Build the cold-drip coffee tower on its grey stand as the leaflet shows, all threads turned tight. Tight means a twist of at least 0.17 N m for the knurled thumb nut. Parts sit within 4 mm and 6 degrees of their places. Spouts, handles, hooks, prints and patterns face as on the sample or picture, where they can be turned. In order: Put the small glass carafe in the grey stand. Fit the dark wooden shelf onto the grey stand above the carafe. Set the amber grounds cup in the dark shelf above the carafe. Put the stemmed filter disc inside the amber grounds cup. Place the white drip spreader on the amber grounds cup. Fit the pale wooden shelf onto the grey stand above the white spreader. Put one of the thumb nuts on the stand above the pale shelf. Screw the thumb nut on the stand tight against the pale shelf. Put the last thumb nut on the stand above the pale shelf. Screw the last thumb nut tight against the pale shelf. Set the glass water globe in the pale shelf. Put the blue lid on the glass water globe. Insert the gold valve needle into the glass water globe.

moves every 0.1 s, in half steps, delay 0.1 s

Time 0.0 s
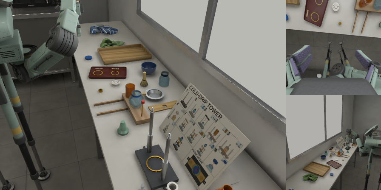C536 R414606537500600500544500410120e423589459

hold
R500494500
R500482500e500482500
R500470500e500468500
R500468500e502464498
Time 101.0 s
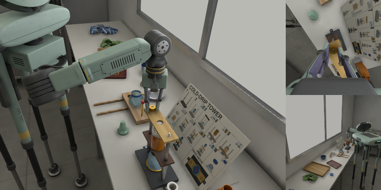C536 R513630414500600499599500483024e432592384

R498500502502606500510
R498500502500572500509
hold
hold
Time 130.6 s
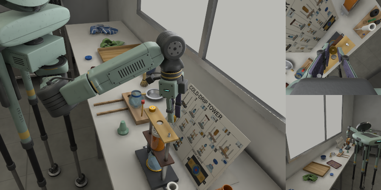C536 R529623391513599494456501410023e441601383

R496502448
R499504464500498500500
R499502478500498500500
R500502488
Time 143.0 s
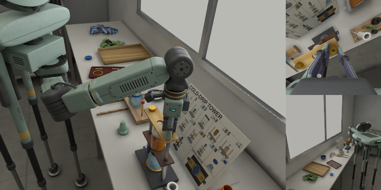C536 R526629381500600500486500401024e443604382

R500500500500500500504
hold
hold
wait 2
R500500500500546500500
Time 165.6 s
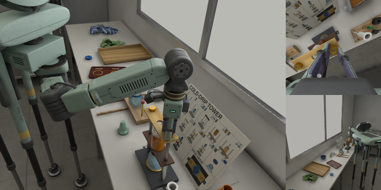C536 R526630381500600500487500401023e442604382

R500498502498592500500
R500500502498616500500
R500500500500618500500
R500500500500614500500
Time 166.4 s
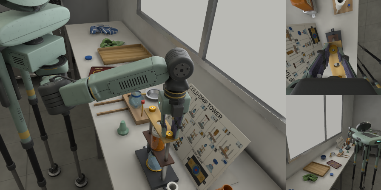C536 R527630382500600500400500492023e441599383

R498500498500618500500e494474511
R497500496500616500500
R497500496500616502500
R495500497500618502500
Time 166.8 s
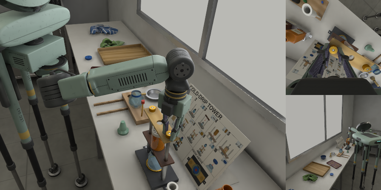C536 R527630381501600500426500567023e440595385

R495500497500616502500e498494502
R494500499500618502500
R494500499500616502500e500498500
R494500499502616502500e501506496
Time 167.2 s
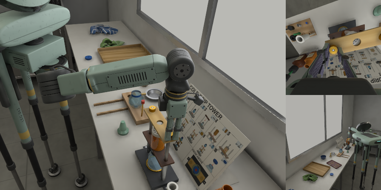C536 R527630381501600500511500599023e439592386

R494500499502616502500
R494500501502616502500e500502500
R494500501502616502500e500504498
R494500503502616502500
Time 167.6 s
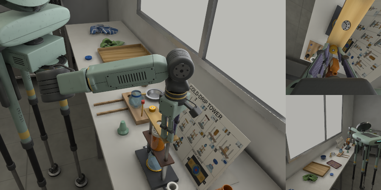C536 R527630380501600499574500567023e439592386

R494500503502616502500e500502498
R494500503502616502500
R494500503502614500500e498500498
R495500505502616500500e499506496
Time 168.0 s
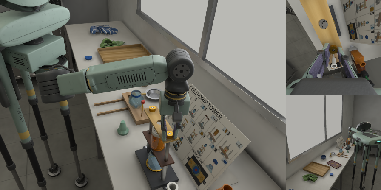C536 R527630380500600500600500490023e439592386

R497500505502616500500
R497500505502614500500
R499500504500606500510
R499500504500572500509
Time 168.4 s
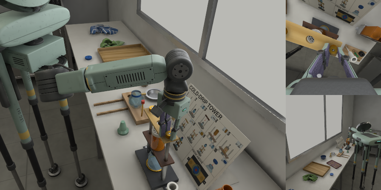C536 R526631380500600500561500421023e438591387

hold
R500498498502506500500
R500498498500492500500
R500500500500454500500
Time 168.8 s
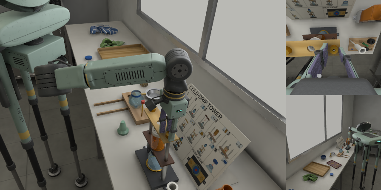C536 R526630381500600500533500405033e438589388

R502502500500412500500
R502502498500390500500
R502500500500384500500
R500500500500384500500
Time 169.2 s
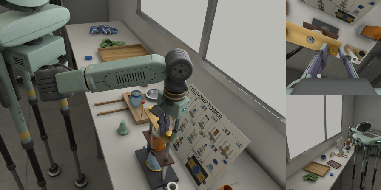C536 R526630380500600500575500434033e439592386

R502500500500382500500
R502500500500382500500
R502500502500392500500
R502500502498432500500
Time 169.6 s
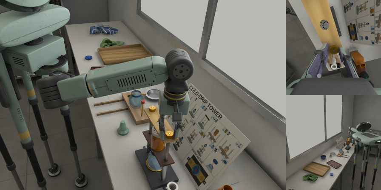C536 R526630380500600500599500512033e440596385

hold
R500500500500496500500
R500500500500500500484
hold
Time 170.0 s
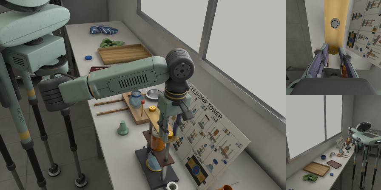C536 R526630381500600500591500541033e441598384

R500500500
hold
hold
hold
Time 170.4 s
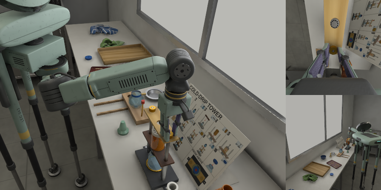C536 R527631381500600500591500541023e441598384

R498500498500502500492
hold
hold
hold
hold
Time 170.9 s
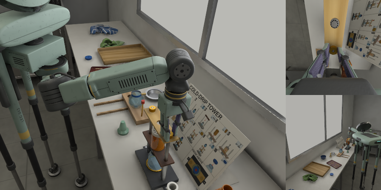C536 R527631381500600500591500541023e441598384

R498498498500522500500
R498498498500542500500e500500498
R498498498500554500500
R500500500500492500500
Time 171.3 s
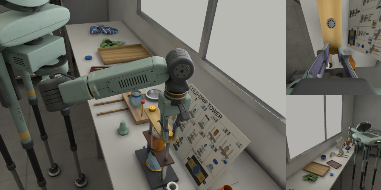C536 R527631381500600500597500525024e441598384

hold
hold
hold
hold
R500500500500508500500
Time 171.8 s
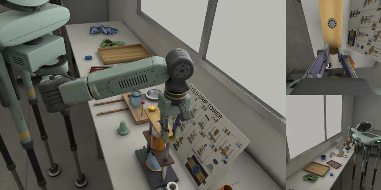C536 R527631381500600500595500532023e441598384

R498500498500514500500
hold
R498500498500508502500
hold
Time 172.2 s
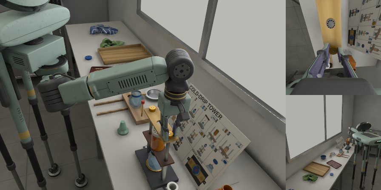C536 R527631381500600500596500527023e441598384

hold
R498500500500502500513
hold
hold
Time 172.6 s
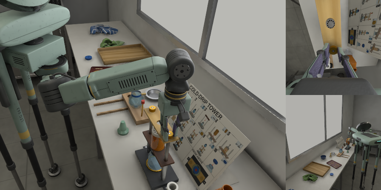C536 R527631381500600500597500526026e441598384

hold
R502496500
R500482502
R499466506500498500532
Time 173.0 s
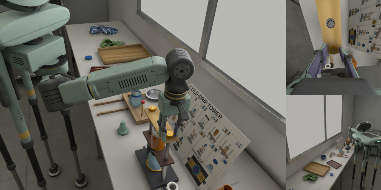C536 R527630381500600500597500526036e441598384

R494448527500490500500
R488442554502482502500
R480456584502472502500
R477476603505466503500
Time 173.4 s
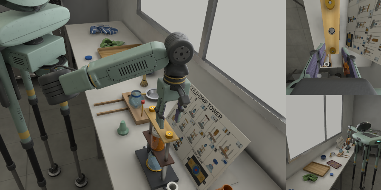C536 R525620388500600501594500534054e441593387

R474496611505462503500
R474506611505460503500
R472516609507460503500
R472522611507460503500
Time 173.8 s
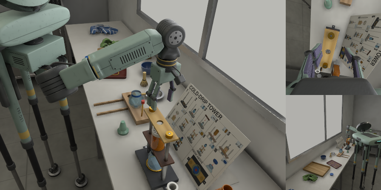C536 R520619411497600503581501558068e440591387

R472530609507462505500
R472536609505460505500
R474542607505460505500
R471546605505460505500
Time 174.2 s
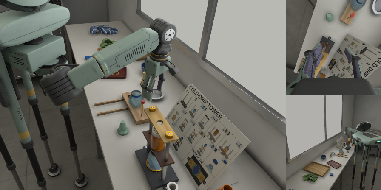C536 R514625434494600504562501579068e443593387

R470548599505462507500
R471552601505462507500
R472554599505462505500
R472554597503462506500
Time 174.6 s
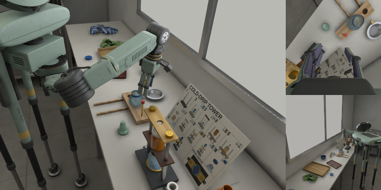C536 R508636455488599504538501593068e451597390

R470554597503462506500
R470554599503462508500
R473552591503464506500
R475550587501466506500
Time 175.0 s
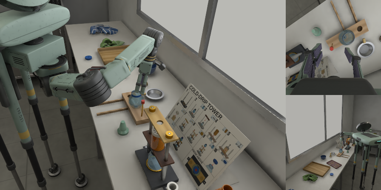C536 R502647475482598501511501599068e463601397

R478540570501470504500
R484532555501478504500
R489522536502486502500
R495512521502492502500
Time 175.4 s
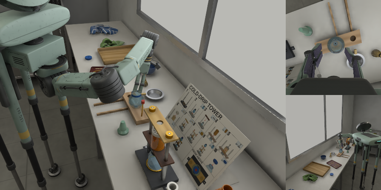C536 R497655489479598497491501600068e474604407

hold
R500500502500500500500
hold
hold
R500516500
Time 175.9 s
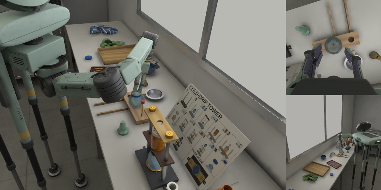C536 R497656491479598498489500599068e476605409

R500532500
R498542500
R500542500
R500532500
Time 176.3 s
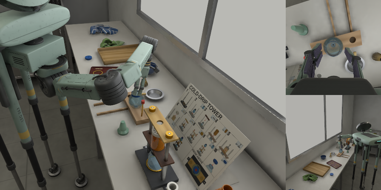C536 R497663491479598498489500599068e476608408

R500522500500500500478
R500512500
R500506500
hold
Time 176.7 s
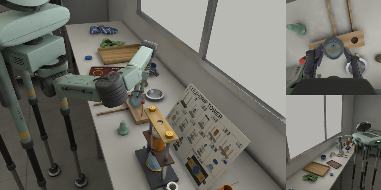C536 R497667491479598497489500599060e477610408

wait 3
R500500500500500500495
hold
hold
R500486500
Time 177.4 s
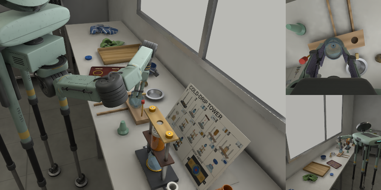C536 R497667491479598497489500599051e477610408

R500468498
R497448494500496500500
R494434489500490500500e490482498
R488420473500476500500
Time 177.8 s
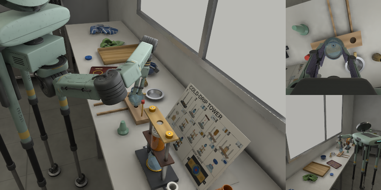C536 R496657490479598497486500599051e476606408

R481412456500464500500
R479412438500450500500
R479420428500442498500e460478465
R486434421502438498500e447472459
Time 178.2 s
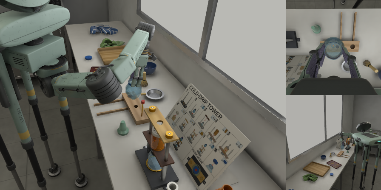C536 R493642480482598492460500591051e471603405

R494444418503436495500e437468455
R500454417505436495500e432476453
R502458417505436495500e432486453
R504462417505434495500e426488454
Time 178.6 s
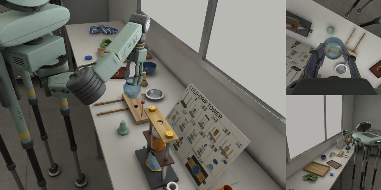C536 R492630461491599489420499560051e456598393

R504464417505434495500e425488459
R504464419506436497500e436500463
R504464417504436499500e438502467
R502464417504436499500e433494474
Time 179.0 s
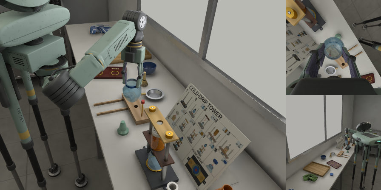C536 R492623446498600491403500523051e444597386

R498462417500436500500e428484478
R496458418498434498500e427478487
R498458419494436499500e432474494
R504454417490436498500e439472499
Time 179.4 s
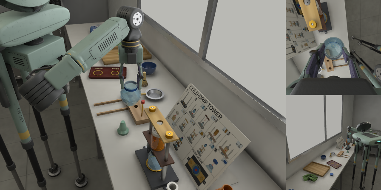C536 R492614426503599490404501472051e427593382

R512450417485438494500e454476503
R533454420482440489500e478494499
R555464423482440489500e501508496
R578476430489440492500e516502502
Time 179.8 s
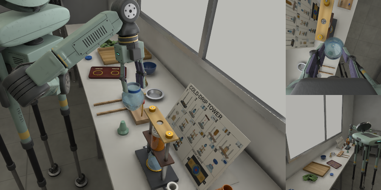C536 R496606411514598484422501438051e421591382

R586488443495446497500e533502505
R581500460500454500500e545510505
R571510471503462504500
R550512482503474504500
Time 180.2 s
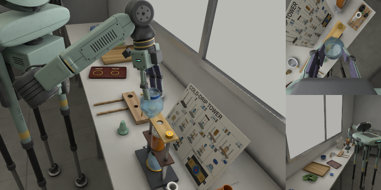C536 R513604400520597488449500414051e427592382

R535510491500482502500
R520506497500488500500
R514504498
R506500497500498500500
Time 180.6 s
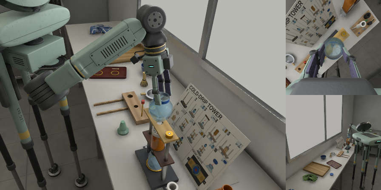C536 R519606398519598491460500409051e433595383

R502500500
hold
hold
hold
R500500502
